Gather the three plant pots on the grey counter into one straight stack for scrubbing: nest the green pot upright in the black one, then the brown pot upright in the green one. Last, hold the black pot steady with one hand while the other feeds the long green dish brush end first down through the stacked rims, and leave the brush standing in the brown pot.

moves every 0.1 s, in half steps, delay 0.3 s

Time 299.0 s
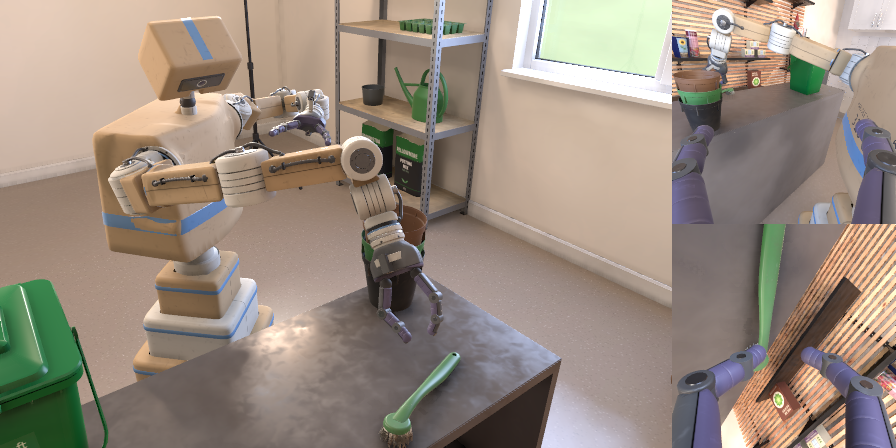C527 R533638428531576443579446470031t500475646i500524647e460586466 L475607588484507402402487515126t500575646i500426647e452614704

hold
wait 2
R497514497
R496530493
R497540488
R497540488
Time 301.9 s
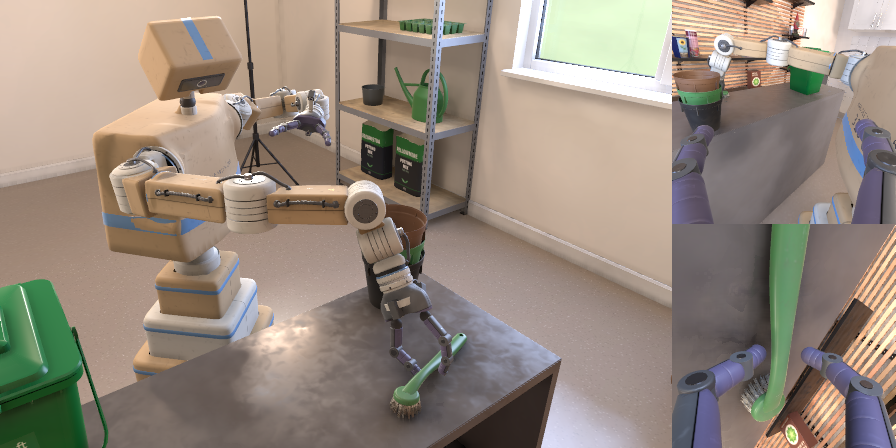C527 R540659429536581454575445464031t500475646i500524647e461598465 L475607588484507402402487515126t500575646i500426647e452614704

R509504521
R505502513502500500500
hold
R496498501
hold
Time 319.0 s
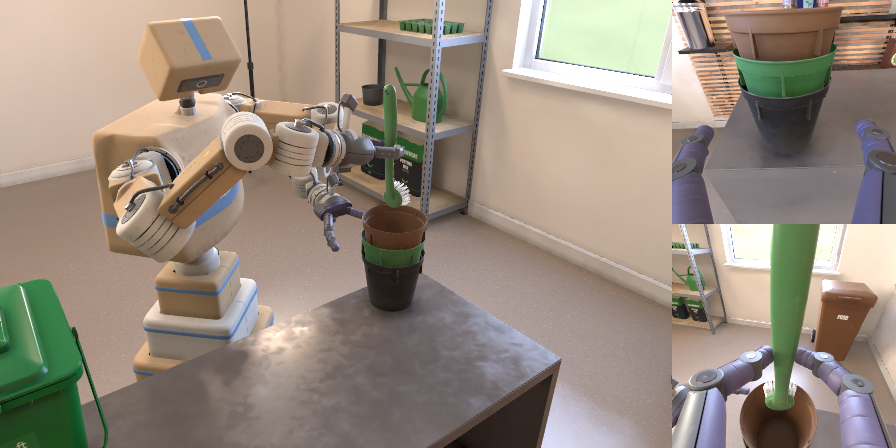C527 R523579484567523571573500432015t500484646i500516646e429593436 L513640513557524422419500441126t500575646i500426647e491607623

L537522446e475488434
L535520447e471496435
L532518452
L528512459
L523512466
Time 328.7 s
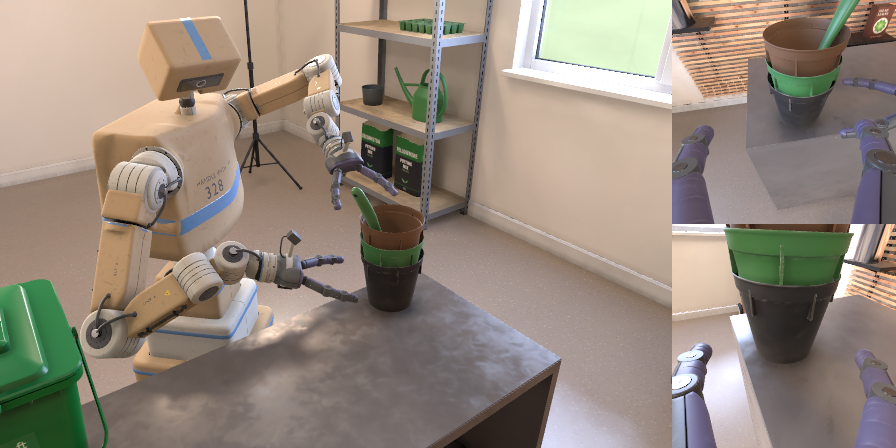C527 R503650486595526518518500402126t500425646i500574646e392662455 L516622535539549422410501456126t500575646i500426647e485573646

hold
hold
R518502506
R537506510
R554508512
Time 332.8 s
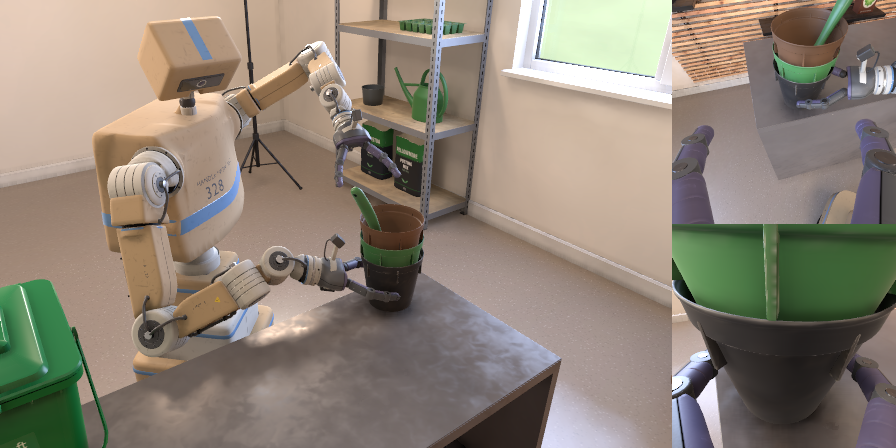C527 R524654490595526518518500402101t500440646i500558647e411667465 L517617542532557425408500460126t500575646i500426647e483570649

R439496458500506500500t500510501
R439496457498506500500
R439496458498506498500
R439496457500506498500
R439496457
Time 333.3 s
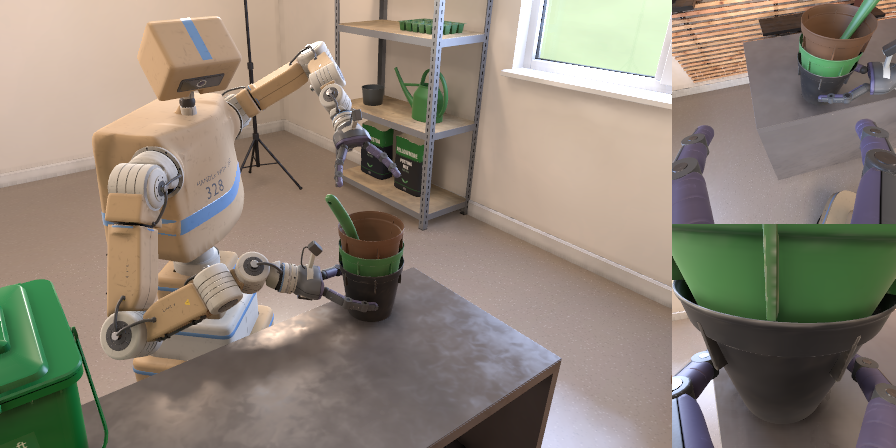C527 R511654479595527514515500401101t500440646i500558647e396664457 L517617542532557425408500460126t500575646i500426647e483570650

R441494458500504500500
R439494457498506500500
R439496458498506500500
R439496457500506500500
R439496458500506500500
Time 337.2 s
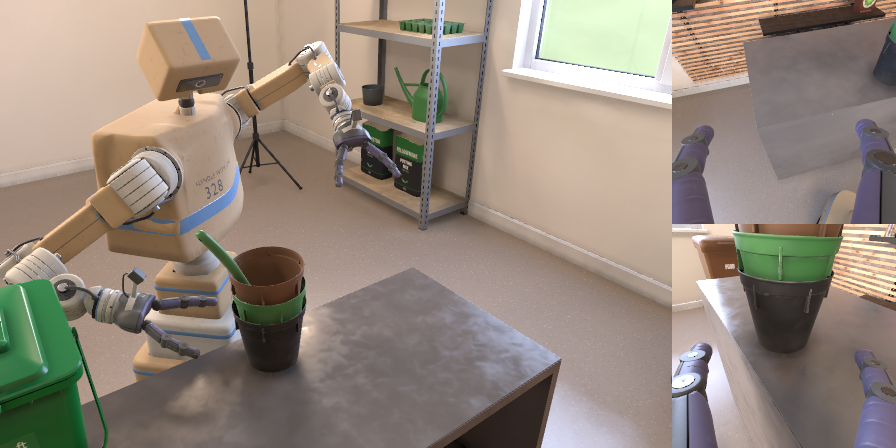C527 R438649445596526501501500400126t500425646i500574647e339646487 L517617542532557425408500460126t500575646i500426647e483570649

hold
hold
hold
hold
hold
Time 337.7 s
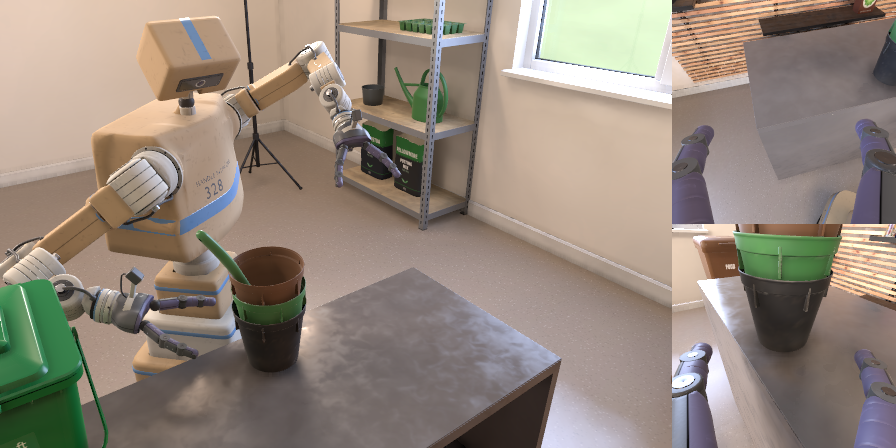C527 R438649445596526502502500400126t500425646i500574647e339645487 L517617542532557425408500460126t500575646i500426647e483570649

hold
hold
hold
hold
hold
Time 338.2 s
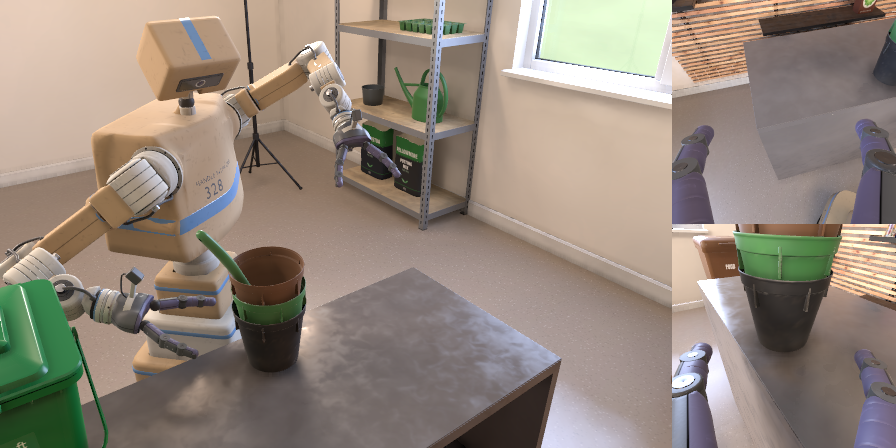C527 R438649445596526502502500400126t500425646i500574647e339645487 L517617542532557425408500460126t500575646i500426647e483570649

done
